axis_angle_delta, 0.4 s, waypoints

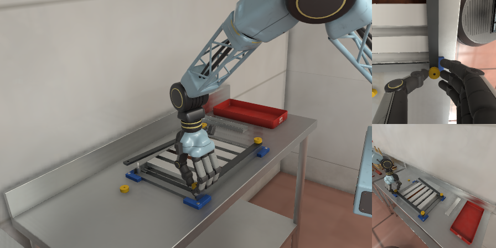R 606 181 68, -4 1 -100, -97 26 4, 26, tips 0 -25 176, 30 22 178, 0 24 179, -30 23 179. Camera 169 1003 665, 45 -80 -40, -88 -47 -5

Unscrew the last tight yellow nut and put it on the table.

position: 0.1 0.0 -0.2; rotation: -0.01 0.00 1.00 4.8; gripper: 0.9; thumb: 0.0 1.3 -0.5; index: 0.0 -0.7 -0.2; middle: 0.0 -0.8 -0.3; ring: 0.0 -0.7 -0.3
